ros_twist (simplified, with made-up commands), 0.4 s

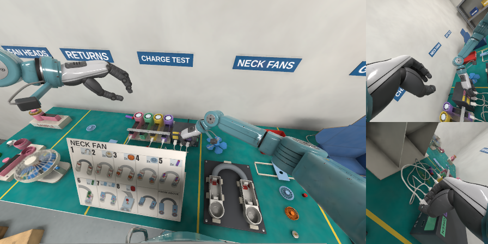R 506 -26 54, 3 1 -100, 8 100 2, 10, tips 18 35 124, 18 61 125, 4 59 125. L 458 183 402, 28 -41 -86, -50 71 -50, 21, tips 15 -29 124, 21 -65 126, 4 -65 125. Base. Head 0 46. Camera 132 0 608, 70 0 -72, 0 -100 0

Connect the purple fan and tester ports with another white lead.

right_twist: {linear: {x: 0.007, y: -0.001, z: 0.000}, angular: {x: -0.01, y: -0.01, z: 0.02}}
right_gripper: {position: 0.000}
right_thumb: {thumb_x: 0.000, thumb_y: 0.000, thumb_z: 0.000}
right_index: {index_x: 0.000, index_y: 0.000, index_z: 0.000}
right_middle: {middle_x: 0.000, middle_y: -0.003, middle_z: -0.003}
left_twist: {linear: {x: 0.000, y: 0.000, z: 0.000}, angular: {x: 0.00, y: 0.00, z: 0.00}}
left_gripper: {position: 0.021}
left_thumb: {thumb_x: 0.000, thumb_y: 0.000, thumb_z: 0.000}
left_index: {index_x: 0.000, index_y: 0.000, index_z: 0.000}
left_middle: {middle_x: 0.000, middle_y: 0.000, middle_z: 0.000}
cmd_vel: {linear: {x: 0.000, y: 0.000}, angular: {z: 0.000}}
head: {pan: 0.00, tilt: 0.00}
